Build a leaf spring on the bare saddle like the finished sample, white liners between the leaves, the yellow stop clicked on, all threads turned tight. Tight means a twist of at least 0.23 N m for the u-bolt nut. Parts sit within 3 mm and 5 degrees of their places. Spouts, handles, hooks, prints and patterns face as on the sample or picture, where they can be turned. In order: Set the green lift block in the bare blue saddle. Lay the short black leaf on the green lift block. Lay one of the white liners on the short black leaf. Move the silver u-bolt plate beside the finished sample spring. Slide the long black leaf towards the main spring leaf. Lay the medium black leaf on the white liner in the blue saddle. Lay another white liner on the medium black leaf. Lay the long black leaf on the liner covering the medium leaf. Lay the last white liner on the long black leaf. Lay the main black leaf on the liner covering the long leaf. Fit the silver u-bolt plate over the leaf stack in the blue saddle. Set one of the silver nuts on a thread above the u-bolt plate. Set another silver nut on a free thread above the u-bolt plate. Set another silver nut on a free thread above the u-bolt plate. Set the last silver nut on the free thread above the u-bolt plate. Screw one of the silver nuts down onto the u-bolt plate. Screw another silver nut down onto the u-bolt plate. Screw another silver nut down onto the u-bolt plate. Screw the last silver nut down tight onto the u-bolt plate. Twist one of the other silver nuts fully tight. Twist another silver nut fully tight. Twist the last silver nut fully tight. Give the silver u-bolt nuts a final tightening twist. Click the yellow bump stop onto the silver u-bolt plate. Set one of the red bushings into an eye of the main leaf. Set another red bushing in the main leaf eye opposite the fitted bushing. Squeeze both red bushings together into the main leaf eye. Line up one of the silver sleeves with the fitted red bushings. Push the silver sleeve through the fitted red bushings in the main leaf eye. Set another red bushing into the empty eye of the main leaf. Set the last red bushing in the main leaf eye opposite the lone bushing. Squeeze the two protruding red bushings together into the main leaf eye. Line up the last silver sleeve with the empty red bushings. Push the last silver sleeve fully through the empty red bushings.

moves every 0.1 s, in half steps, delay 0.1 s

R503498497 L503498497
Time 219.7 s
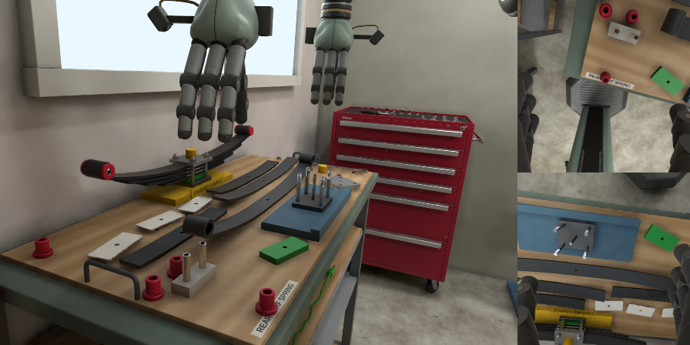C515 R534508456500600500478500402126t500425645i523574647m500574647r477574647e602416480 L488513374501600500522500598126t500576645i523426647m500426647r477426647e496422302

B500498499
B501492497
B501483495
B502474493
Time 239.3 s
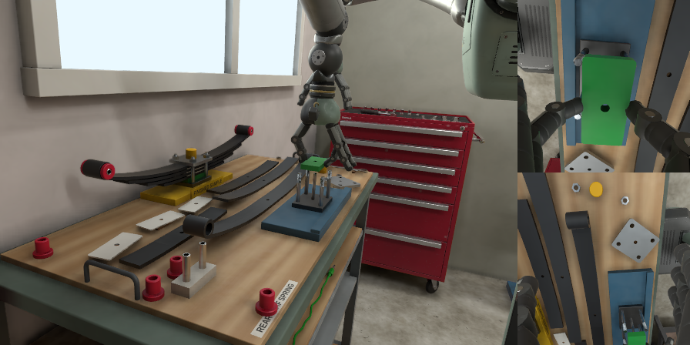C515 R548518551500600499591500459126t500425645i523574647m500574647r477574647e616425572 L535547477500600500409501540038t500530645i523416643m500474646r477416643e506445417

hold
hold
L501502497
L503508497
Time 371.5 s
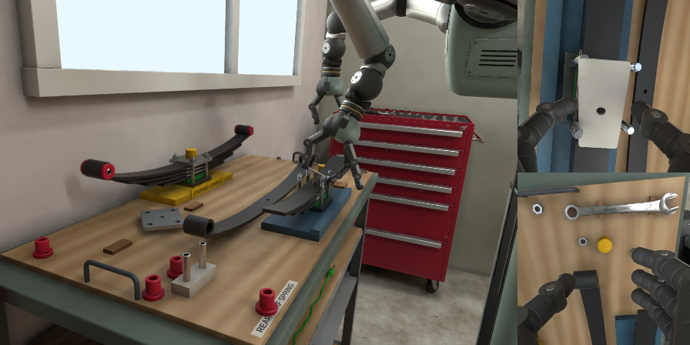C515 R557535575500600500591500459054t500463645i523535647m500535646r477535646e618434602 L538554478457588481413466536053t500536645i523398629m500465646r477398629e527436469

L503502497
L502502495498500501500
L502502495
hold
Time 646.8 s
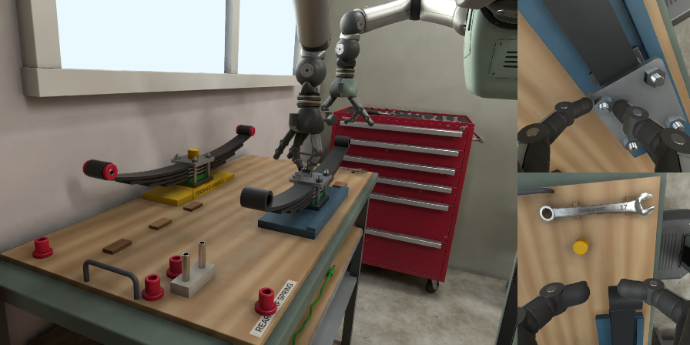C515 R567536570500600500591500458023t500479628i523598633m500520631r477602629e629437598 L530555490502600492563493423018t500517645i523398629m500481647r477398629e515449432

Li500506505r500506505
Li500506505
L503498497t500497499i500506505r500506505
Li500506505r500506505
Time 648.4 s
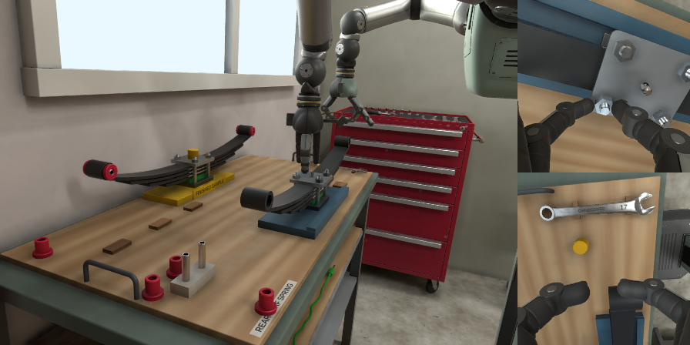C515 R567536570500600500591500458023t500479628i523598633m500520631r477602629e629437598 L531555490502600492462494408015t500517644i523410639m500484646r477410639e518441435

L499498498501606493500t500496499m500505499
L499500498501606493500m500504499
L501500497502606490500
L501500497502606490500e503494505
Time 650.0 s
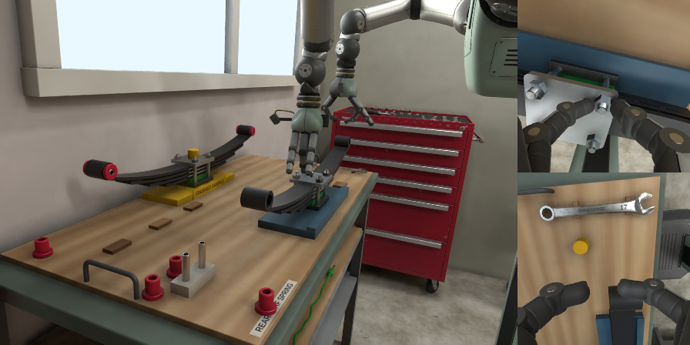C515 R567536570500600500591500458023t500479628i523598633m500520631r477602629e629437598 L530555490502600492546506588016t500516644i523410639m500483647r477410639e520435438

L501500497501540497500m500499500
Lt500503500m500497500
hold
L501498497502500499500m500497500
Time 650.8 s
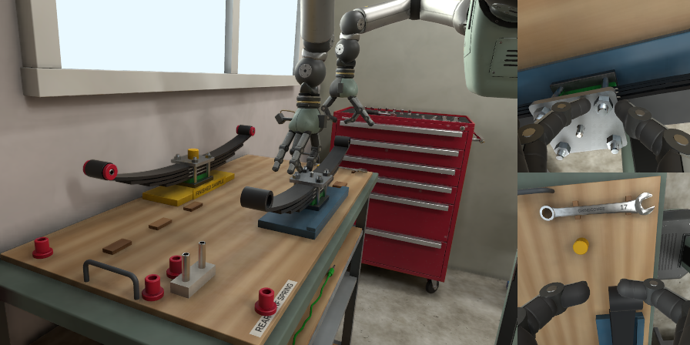C515 R567536570500600500591500458023t500479628i523598633m500520631r477602629e629437598 L530555490502600492567504574023t500520645i523409639m500479646r477409639e520435438

L503500497499430507500t500501500i500492494r500492494
L501500497499412507500
L501498497499404507500
L500498496500402509500i500498498r500498498
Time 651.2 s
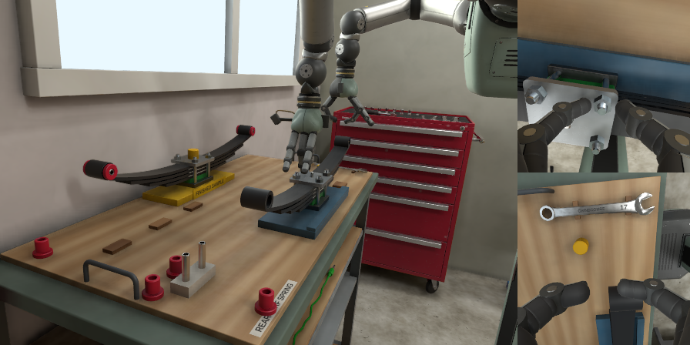C515 R567536570500600500591500458023t500479628i523598633m500520631r477602629e629437598 L530555490502600492518507598023t500521645i523401633m500480646r477401633e518440435

L501500497500402509500t500501500i500498498r500498498e494520492
L501500497499400507500i500498498r500498498
L501498497499400507500i500498498r500498498
L503498497499398507500
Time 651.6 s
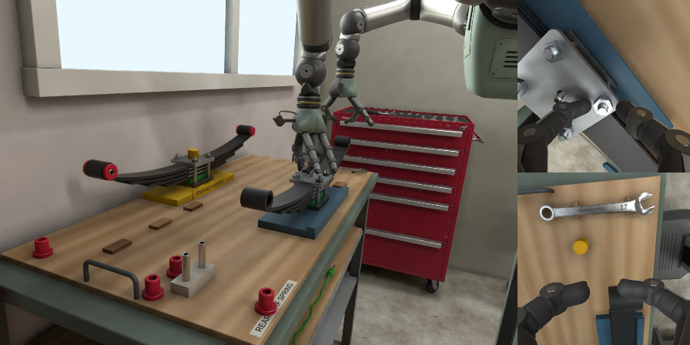C515 R567536570500600500591500458023t500479628i523598633m500520631r477602629e629437598 L530555490502600493446507584024t500521645i523399631m500480646r477399631e516446433

L503500497497400508500i500499499
L500500496498400510500r500499499e497518499
L501500497500402509500e501500502
L502500499500402509500e502500504
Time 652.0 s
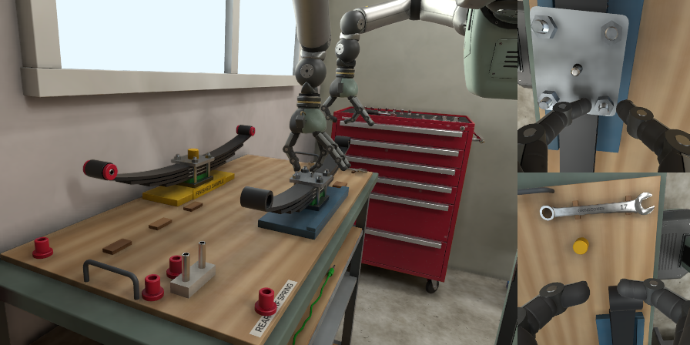C515 R567536570500600500591500458023t500479628i523598633m500520631r477602629e629437598 L530555490502600492403503523024t500522645i523398630m500480646r477398629e515449432

L502500499499400507500m500499501e498510501
L501500497499400507500e499500503
L501500497499400507500t500498500m500500501
L501502497500400509500t500496500m500504500e501504502
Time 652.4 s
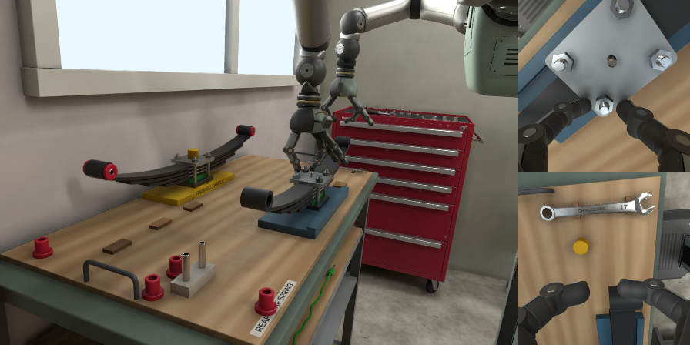C515 R567536570500600500591500458023t500479628i523598633m500520631r477602629e628436598 L530555490502600492414498449024t500522645i523398630m500481646r477398629e515450431

L501502497500402509500t500496500e502494504
L498500496499412507500t500496500m500503501
L498500496498428505500t500496500m500498501
L500500496499460503500t500498500m500500501
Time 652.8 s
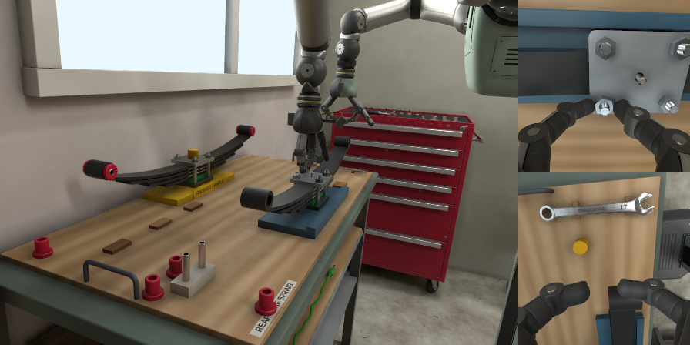C515 R567536570500600500591500458023t500479628i523598633m500520631r477602629e629437598 L530555490502600492467494406017t500518645i523398630m500483647r477398629e515450431

L500500496t500498499i500501501m500505498r500502502
Lt500497499i500505504m500508498r500505504
Li500506505r500506505
Lt500498499i500506505r500506505
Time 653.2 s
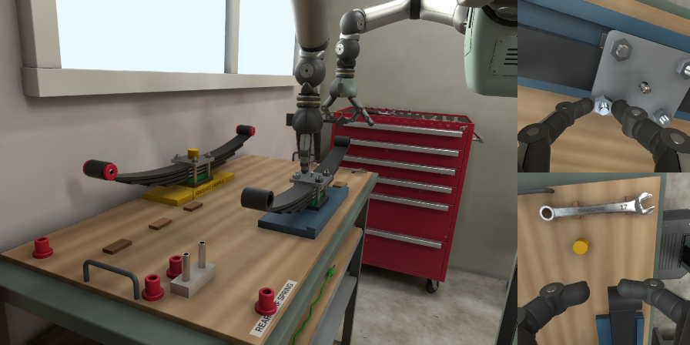C515 R567536570500600500591500458023t500479628i523598633m500520631r477602629e628437598 L530555490502600492477493403016t500516645i523401632m500483647r477401632e515451431

Li500506505r500506505
Li500507505r500507505
Li500506504r500506504
L501500497500510500500r500505503
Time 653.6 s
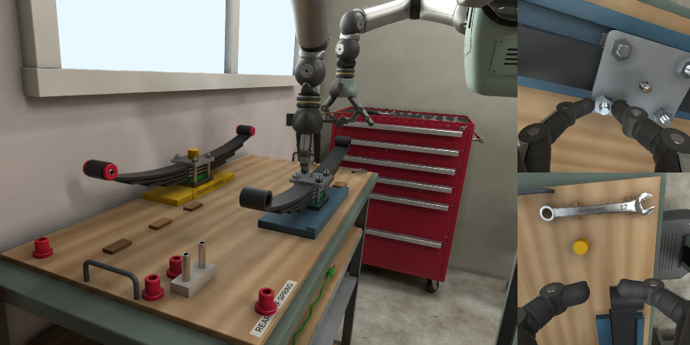C515 R567536570500600500591500458023t500479628i523598633m500520631r477602629e628437598 L530555490502600492477493403016t500516644i523408638m500483647r477408637e515451431

L501500497499538498500i500504502r500504503e504486509
L501500497500566496500r500503502
L502500495501584493500t500497499
L500500496501594493500i500501501m500507498
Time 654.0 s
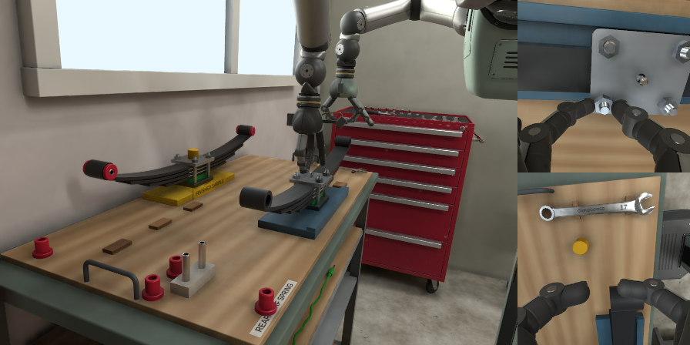C515 R567536570500600500591500458023t500479628i523598633m500520631r477602629e629437598 L530555490502600492445495417015t500517644i523413640m500484647r477412640e516448432

L500500496501598493500m500508497r500501500e507476515
L502500495501598493500
L503500492501598493500
L503500488498598492500e509478514
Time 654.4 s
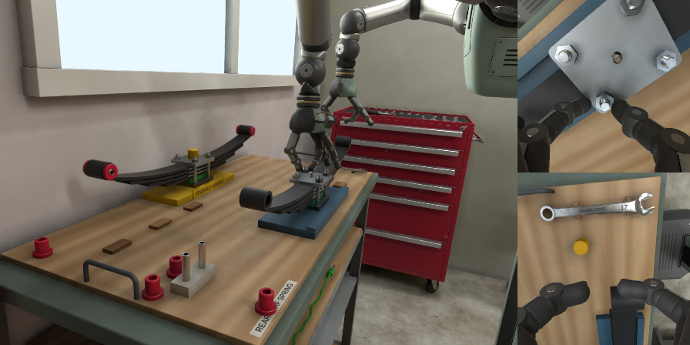C515 R567536571500600500591500458023t500479628i523598633m500520631r477602629e629437598 L530555492502600494403500476019t500516644i523413641m500480648r477414641e517443434

L501500482497598493500e512472516
L496500478497598495500e510474513
L494498472497596495500t500499500e510476511
L488498468496600495500t500499500e510474513
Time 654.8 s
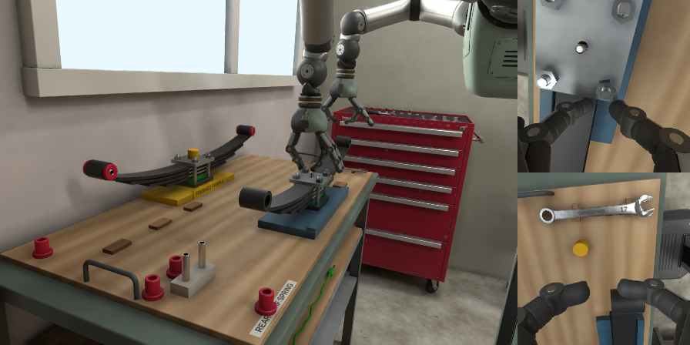C515 R567536571500600500591500458023t500479628i523598633m500520631r477602629e629437598 L532555494503600495408504539013t500514644i523413641m500483647r477414641e519439437

L482498466497600497500t500499500m500507498e505490506
L493500490499598494500m500503499e503498507
L499504498498598492500t500498499m500501500e501508506
L502504499499596494500m500499500
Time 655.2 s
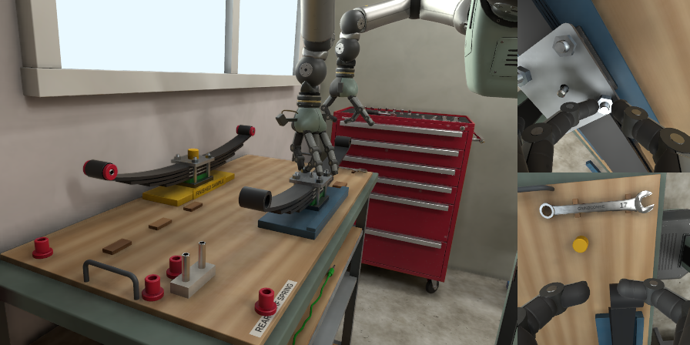C515 R566536569500600500591500458023t500479628i523598633m500520631r477602629e628437598 L530554489502600493468507594012t500517645i523413641m500488645r477414641e520435437

L504502498501586493500t500499499m500499500e503500505
L505502496502568495500m500499500e495516498
L503502497501536497500t500501500m500499500
Lt500503500m500497500
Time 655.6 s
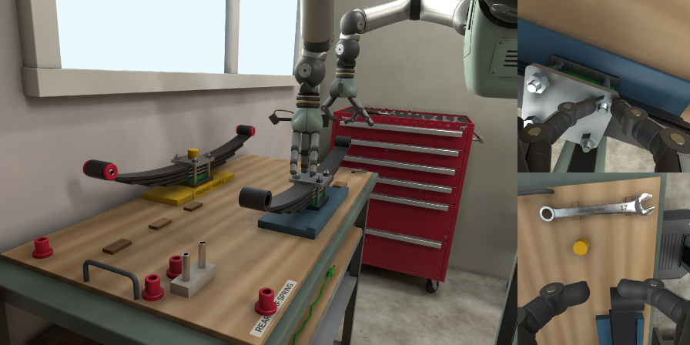C515 R567536570500600500591500458023t500479628i523598633m500520631r477602629e629437598 L530555490502600492525507597014t500516644i523413641m500485646r477413640e519436437

L501500497500502500500t500503500
hold
hold
hold
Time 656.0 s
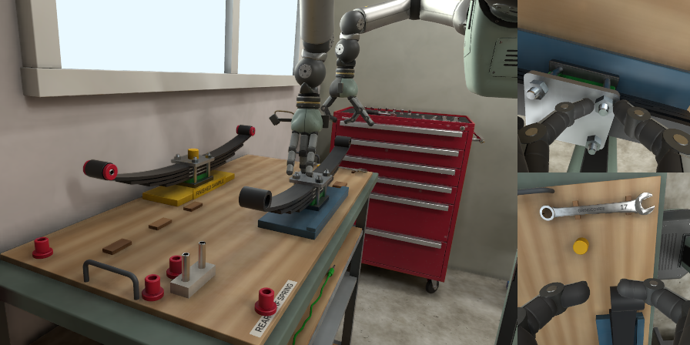C515 R567536570500600500591500458023t500479628i523598633m500520631r477602629e629437598 L530555490502600492527507596019t500519644i523413641m500483646r477413640e520436437

L501468497i500495497r500495497
L501444497t500501501i500490493m500499501r500490494
L504458498t500502501i500488491m500498501r500489493
Li500490492r500490493
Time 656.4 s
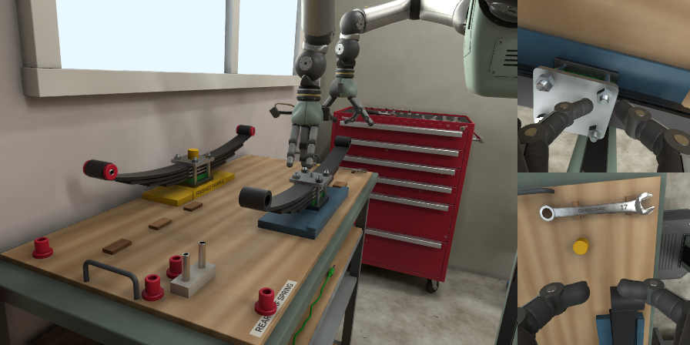C515 R567536570500600500591500458023t500479628i523598633m500520631r477602629e629437598 L530548490502600493527507596021t500520644i523407637m500481646r477407636e520431435

Li500493495r500494495
L499500498t500501500i500496497r500496496
Lt500502500i500498498m500499500r500498498
Lt500509503m500492502r500496496
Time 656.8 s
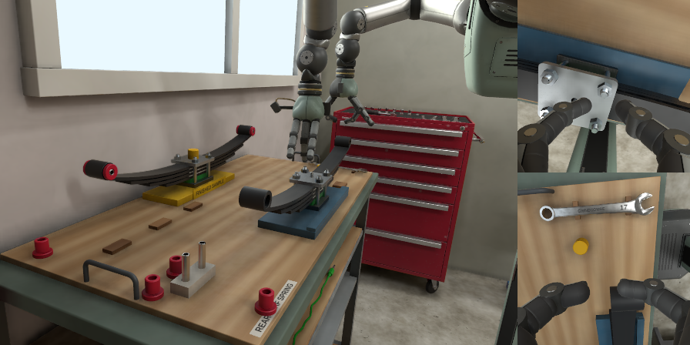C515 R567536570500600500591500458023t500479628i523598633m500520631r477602629e629437598 L530547490502600492527507596023t500521645i523398630m500480647r477401632e520431435

Lt500525506m500475505r500498498
Lt500539504i500499499m500458503r500497498
Lt500544499m500455498
Lt500532496m500468495r500496496
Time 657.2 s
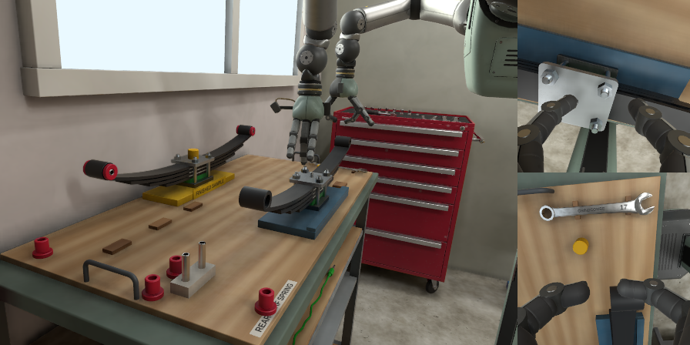C515 R567536570500600500591500458023t500479628i523598633m500520631r477602629e629437598 L530547490502600492527507596080t500547651i523398629m500449652r477400632e520431435

Lt500522494
hold
Lm500498499
L501498497500498500500t500501499m500501500
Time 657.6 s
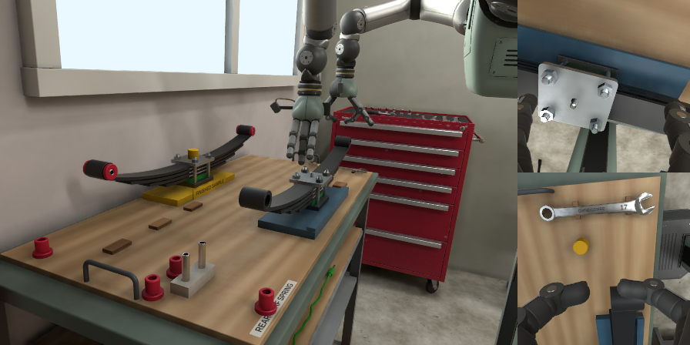C515 R567536570500600500591500458023t500479628i523598633m500520631r477602629e629437598 L530547490502600492527507596126t500573646i523398629m500426647r477398629e520431435

L501498497500488500500t500497500m500505500
L501500497500474500500t500493500m500508500
L501500497500458500500t500491499m500510499
L501500497500444500500t500490499m500510499
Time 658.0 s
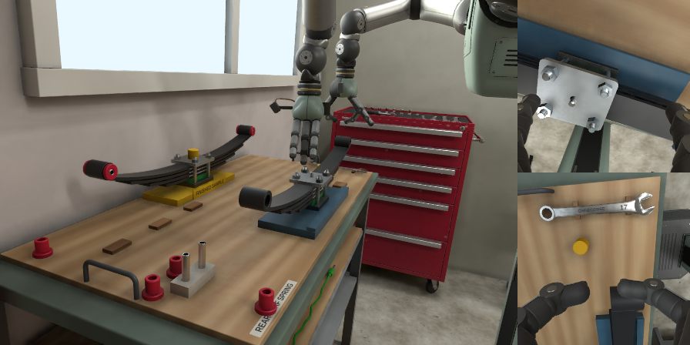C515 R567536570500600500591500458023t500479628i523598633m500520631r477602629e629437598 L530547490503600492517507598122t500571646i523398629m500431647r477397629e520432435

L501500497500436500500t500491499m500510499
L501500497498432501500t500493500m500510500
L501500497498428501500t500494500m500510500
L501500497498428501500t500494500m500511500
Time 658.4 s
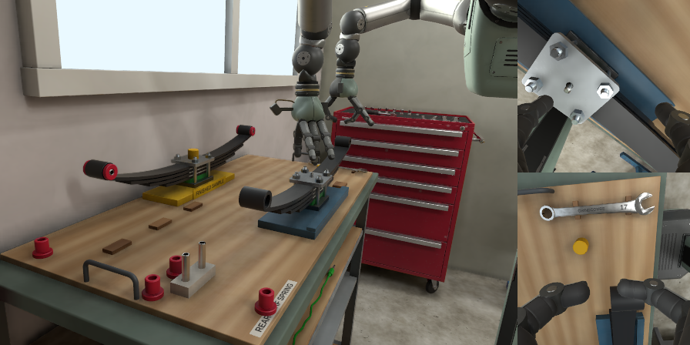C515 R567536570500600500591500458023t500479628i523598633m500520631r477602629e629437598 L530548490507600494464508593096t500559645i523398629m500446647r477397629e517438431

L501500497500428500500t500493500m500512497e492518484
L500500496500428500500t500492500m500512492
L501500497498428501500t500491500m500511488
L503500497498426501500t500491498m500510487
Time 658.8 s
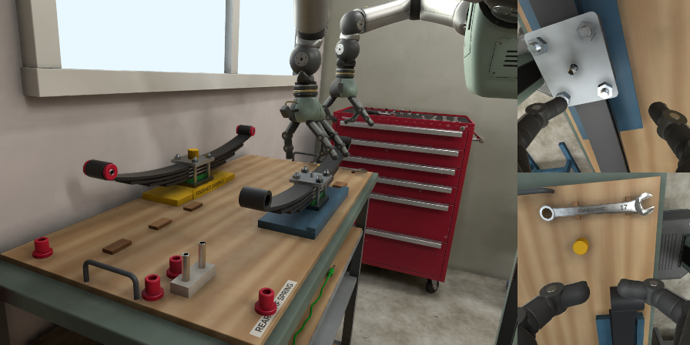C515 R567536570500600500591500458023t500479628i523598633m500520631r477602629e629437598 L530548490509600497420509560073t500552645i523398629m500461641r477397629e515442426

L501500497500428500500t500491495m500510491
L501502497500430500500t500491492m500510496
L501500497500428500500t500491489m500510499e494516483
L503500497499428498500t500491488m500505500
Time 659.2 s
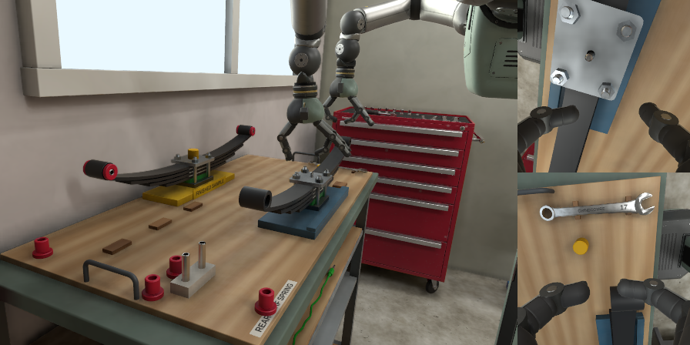C515 R567536570500600500591500458023t500479628i523598633m500520631r477602629e629437598 L530548490510600501401510509050t500541640i523398629m500473631r477397629e514447422

L503500497501428497500t500490491m500505500
L502502495502428499500t500492495
L501500497500428500500t500493499m500502500
L501500497499428498500t500494500e497512488
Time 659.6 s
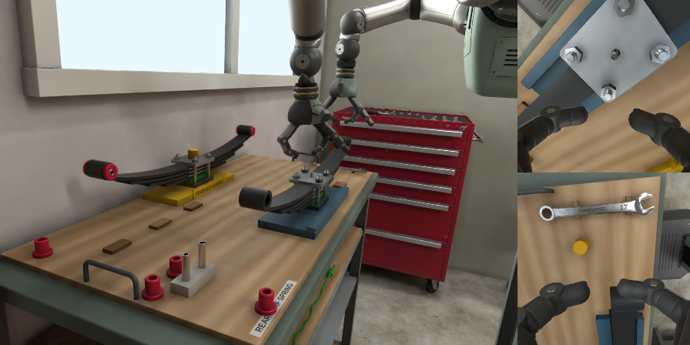C515 R567536570500600500591500458023t500479628i523598633m500520631r477602629e629437598 L530549490509599506411511455033t500529628i523398629m500479631r477397629e512451417

L502498499501428497500t500494501
L504500498502426499500t500497499i500501502m500503498r500502502
L503500497500426500500t500499500i500499500m500500499r500500501
L503502497499430498500
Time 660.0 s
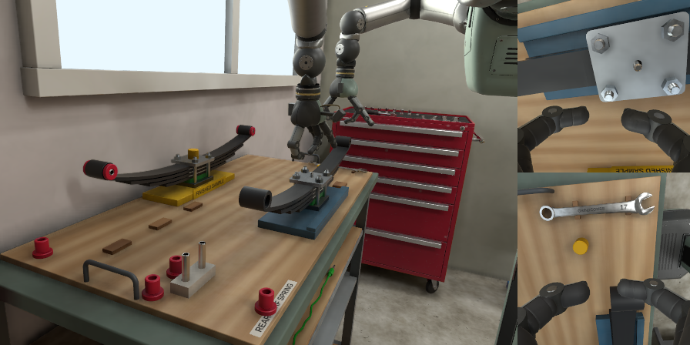C515 R567536570500600500591500458023t500479628i523598633m500520631r477602629e628436598 L530549490505599510449512415026t500524629i523397629m500481630r477398629e512455415

L504516498502448499500t500499500i500501501m500502500r500502501
L501530497502466499500i500500499m500499501r500501500
Re497500499 L501522497500482500500i500501501m500501500e500510504
Lt500498500i500500499m500499501r500498498
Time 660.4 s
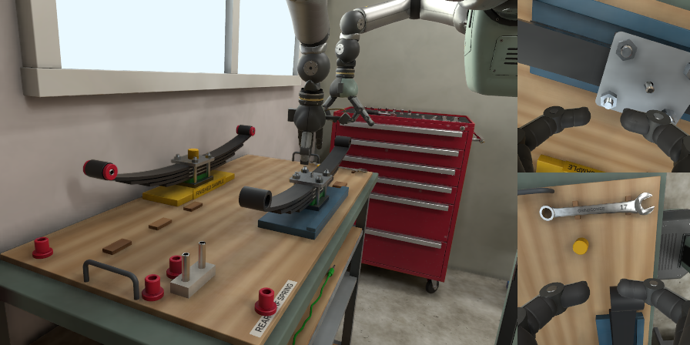C515 R567536570500600500591500458023t500479628i523598633m500520631r477602629e629436598 L530553490503599512482512402025t500524629i523398630m500481630r477402633e512459415

L501498497500500500500r500498498
Lt500499500
L501500497i500498498m500499500r500498498
L502512499i500498498r500497497
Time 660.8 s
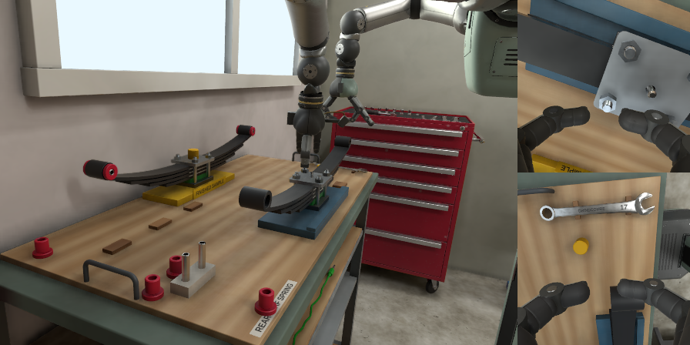C515 R567536570500600500591500458023t500479628i523598633m500520631r477602629e629436598 L530553490502599512483512402025t500522629i523401632m500480631r477404635e512458415

L502524499500502500500
L501524497
L501518497i500498498r500495496
L501508497
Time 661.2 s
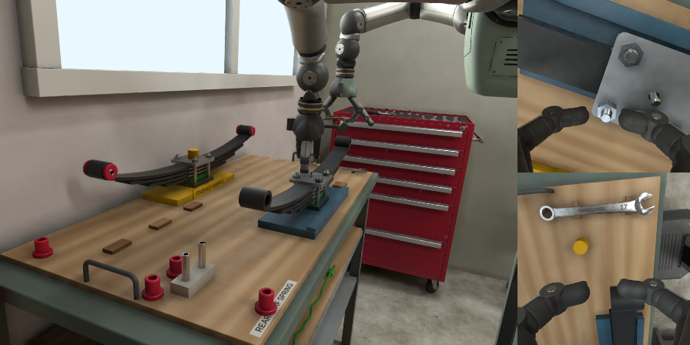C515 R567536570500600500591500458023t500479628i523598633m500520631r477602629e629436598 L530558490502599511482512402025t500522629i523402633m500479631r477405636e512461415

hold
Lt500499501i500494495m500502500r500495495
Lt500496501m500505500
Lr500497497
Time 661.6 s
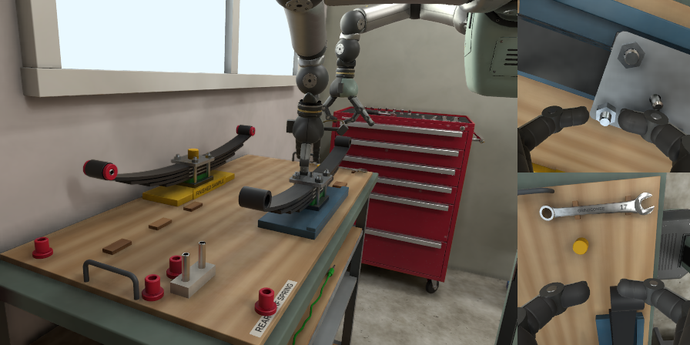C515 R567536570500600500591500458023t500479628i523598633m500520631r477602629e629436598 L530558490502599511482512402024t500521628i523402633m500480631r477400632e512461415

Lt500496501m500505500
Lm500505500
Lt500502500m500505500
Lm500505500
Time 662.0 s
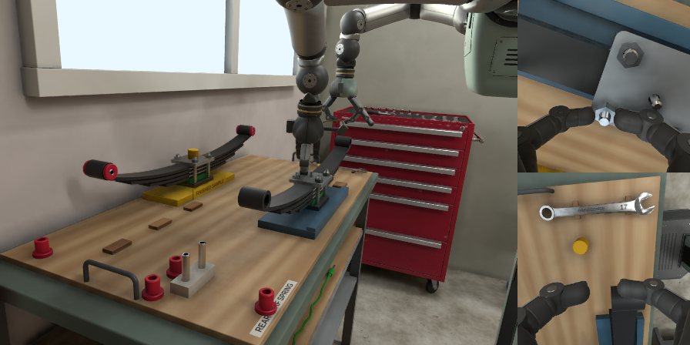C515 R567536570500600500591500458023t500479628i523598633m500520631r477602629e628436598 L530558490502599511482511402014t500518629i523398629m500486631r477401632e512461415

Lt500494496i500501501m500512493r500498498
Lt500485491i500504504m500522483r500501501
Lt500479486i500507506m500529474r500504503
L503500497502502499500i500507506m500528476r500506504
